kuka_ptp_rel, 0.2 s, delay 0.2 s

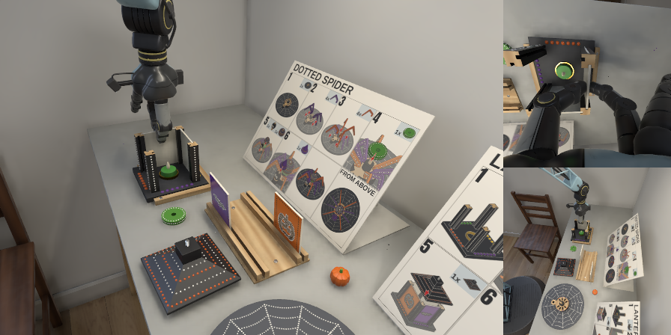R joints -13 55 13 83 -11 40 -37, 790 311 113, 3 8 -100, 40 91 9, 0, tips 0 -11 176, 30 125 157, 0 10 176, -30 124 157. Torso joints 599. Base. Camera 316 -330 479, 69 51 -52, 61 -79 3

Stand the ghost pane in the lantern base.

GRIP(3.8)
SET_thumb({thumb_x 0.0, thumb_y -3.9, thumb_z 1.1})
SET_middle({middle_x 0.0, middle_y 3.3, middle_z 0.0})
